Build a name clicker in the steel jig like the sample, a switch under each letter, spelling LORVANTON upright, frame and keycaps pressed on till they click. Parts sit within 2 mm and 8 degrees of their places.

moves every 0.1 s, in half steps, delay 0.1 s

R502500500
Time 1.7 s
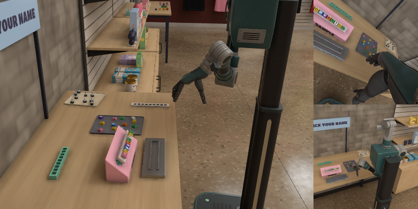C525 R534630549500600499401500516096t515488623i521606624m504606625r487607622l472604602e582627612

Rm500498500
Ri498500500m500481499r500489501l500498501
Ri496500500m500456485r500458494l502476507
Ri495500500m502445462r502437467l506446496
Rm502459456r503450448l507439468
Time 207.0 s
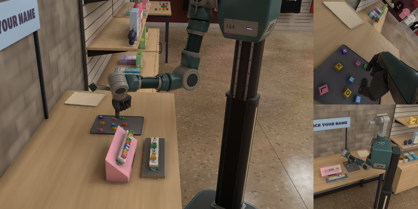C525 R458661571500600502507498600011t518529606i517565608m506544574r490541565l478539560e533619583

R413520558502572500500
R436522543502556500500
R456520530500540500500
R479514515500520502500
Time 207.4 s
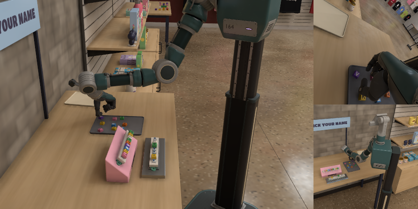C525 R442666581503600503550496586011t518529606i517565608m506544574r490541565l478539560e510610575

hold
hold
R504498500500500500500
hold
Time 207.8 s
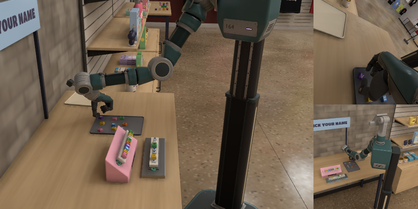C525 R440667582502600503555496584011t518529606i517565608m506544574r490541565l478539560e505607575

hold
R498510504
R496520506
R498524504
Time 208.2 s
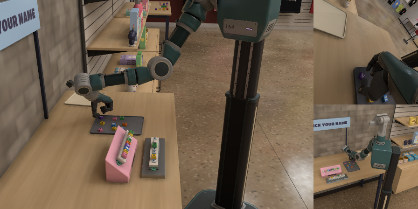C525 R439669582503600503555496583011t518529606i517565608m506544574r490541565l478539560e504607575

R502518500
hold
hold
R502498502
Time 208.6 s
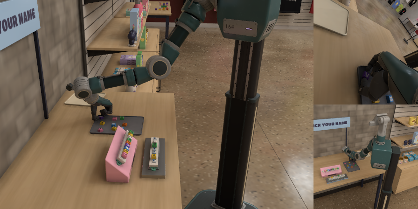C525 R439672583503600503555496583011t518529606i517565608m506544574r490541565l478539560e503606575

hold
hold
Rt500505500i501495500
R504498500500502500500
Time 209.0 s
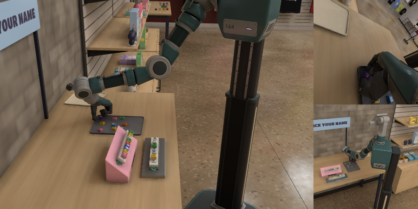C525 R439672583503600503555496583011t518529606i517565608m506544574r490541565l478539560e503606575

Ri501494500
R502498500t500501500
Rt500506496i501492495m500500499r500500499l500500499
Rt502514492i503485490m500500497r500500497l501500497
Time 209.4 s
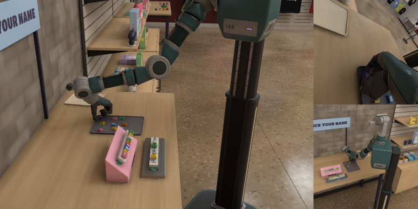C525 R439672583503600503556496583005t517532607i518561609m506544574r490541565l478539560e502605575

Rt503521487i505480485
Ri505480486m500500497r500500497l501501497
Rt503523486i505478485m500500497r500500497l501501497
R504496502t502523486m500500497
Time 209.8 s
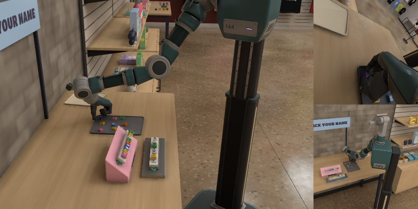C525 R438672583503600503556496583005t518532607i518560608m506544571r490541562l479539556e502605575

R504480500m500500497r500500497l500500498
R508462498500496502500
R527454487500482502500t502523485m500500497r500501497l500500498
R553458475500464500500
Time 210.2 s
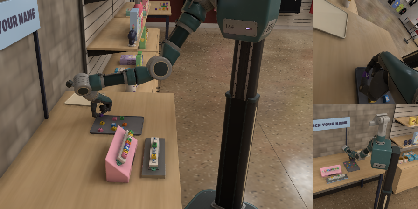C525 R439667582502600503554497584005t518532607i518560608m506544567r490540559l479540553e504606575

R584466458500442500500m500500497l500501498
R605470443500426500500r499501499
R617476434502416500500
R618478430502414500500m500501499r500501499l500501499e617534564
